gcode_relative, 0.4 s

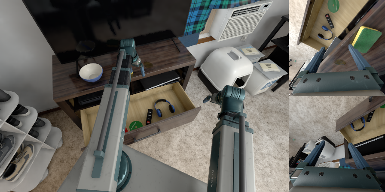R 561 -137 895, 43 2 -90, -7 100 0, 80. L 614 346 877, 20 -8 -98, 6 100 -7, 80. Camera 27 30 1561, 52 24 -82, 41 -91 0

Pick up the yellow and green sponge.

T1 G91 G1 X0.0 Y0.1 Z0.0
T2 G91 G1 X7.9 Y70.8 Z10.8 A1.3 B-9.1 C-11.3 S80.0
